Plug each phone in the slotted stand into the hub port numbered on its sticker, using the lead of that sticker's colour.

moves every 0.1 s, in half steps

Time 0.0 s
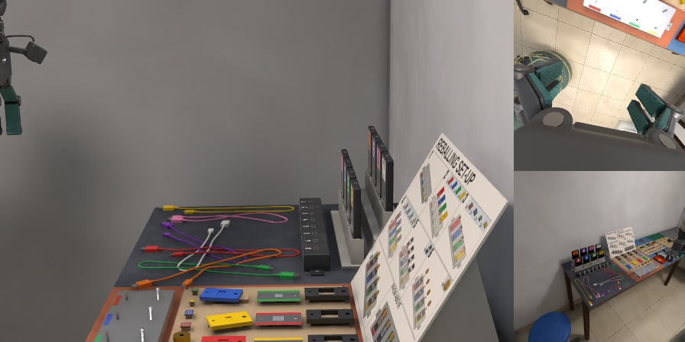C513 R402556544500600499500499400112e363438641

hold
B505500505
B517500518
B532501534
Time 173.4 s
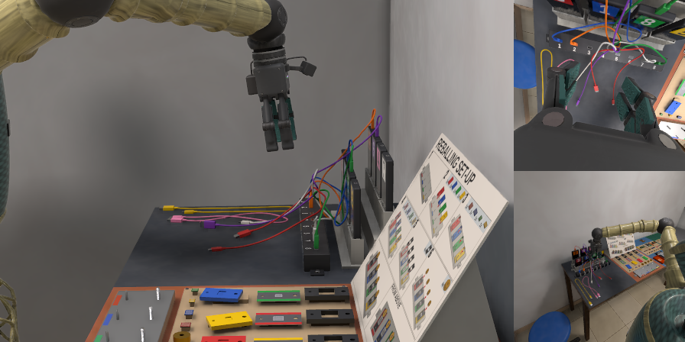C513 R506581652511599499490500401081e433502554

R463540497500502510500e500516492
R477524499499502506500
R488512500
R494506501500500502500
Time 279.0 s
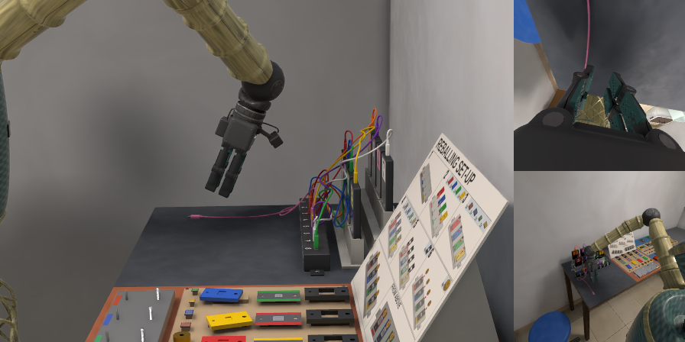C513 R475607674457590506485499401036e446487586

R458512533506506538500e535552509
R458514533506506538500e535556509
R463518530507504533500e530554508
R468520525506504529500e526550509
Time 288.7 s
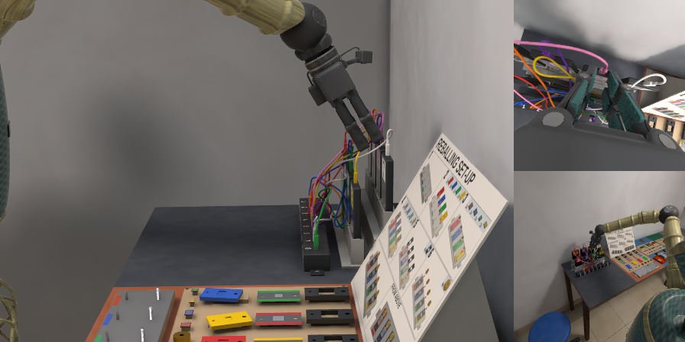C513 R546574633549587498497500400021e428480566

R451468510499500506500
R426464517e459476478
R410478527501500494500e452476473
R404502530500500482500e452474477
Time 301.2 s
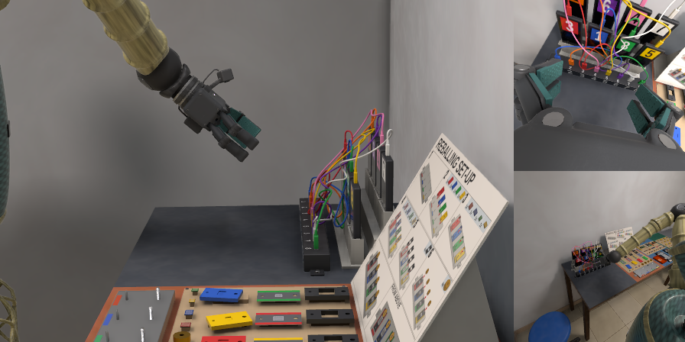C513 R493582650574567498497500400112e416475558

hold
hold
hold
hold
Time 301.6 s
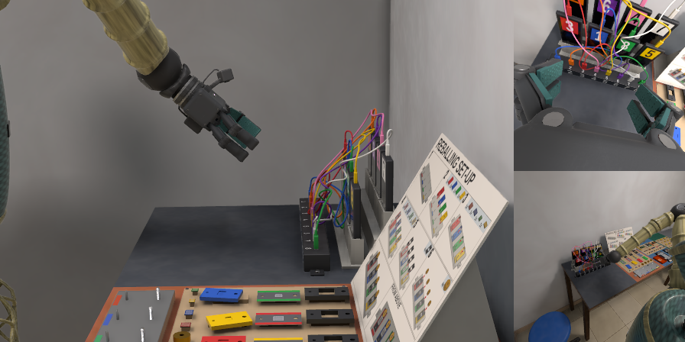C513 R493582650574567498497500400112e416475558

done
